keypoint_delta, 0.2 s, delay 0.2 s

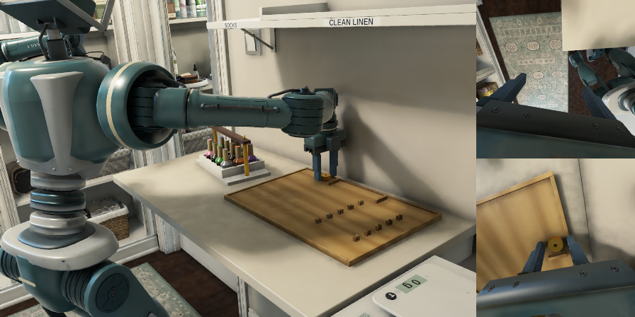R 210 454 1170, 0 100 -1, 86 0 50, 44. L -494 252 1371, 0 100 0, 30 0 -95, 110. Base. Camera 483, -2 32 95, 100 8 0

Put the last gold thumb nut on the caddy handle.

R500502499534501521465500481 L500500500
